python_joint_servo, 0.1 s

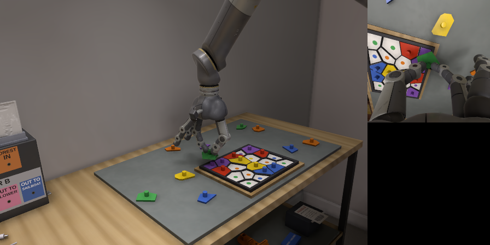R joints -23 49 -30 97 20 50 -36, 639 9 84, 1 0 -100, 100 0 1, 10, tips 0 -18 176, 30 111 167, 0 15 178, -30 110 167. Torso joints 873. Base. Camera 136 787 487, 58 -75 -32, -80 -60 -4
arm.servo_j([-0.400, 0.859, -0.519, 1.688, 0.357, 0.867, -0.635])
arm.gripper.move(0.010)
arm.move_thumb(0.000, -0.018, 0.176)
arm.move_index(0.030, 0.111, 0.167)
arm.move_middle(0.000, 0.015, 0.178)
arm.move_ring(-0.030, 0.110, 0.167)
torso.move(0.873)
base.move(0.000, 0.000, 0.000)

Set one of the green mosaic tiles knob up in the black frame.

arm.servo_j([-0.522, 0.795, -0.599, 1.883, 0.483, 0.793, -0.377])
arm.gripper.move(0.000)
arm.move_thumb(0.000, -0.015, 0.174)
arm.move_index(0.030, 0.110, 0.168)
arm.move_middle(0.000, 0.011, 0.176)
arm.move_ring(-0.030, 0.110, 0.168)
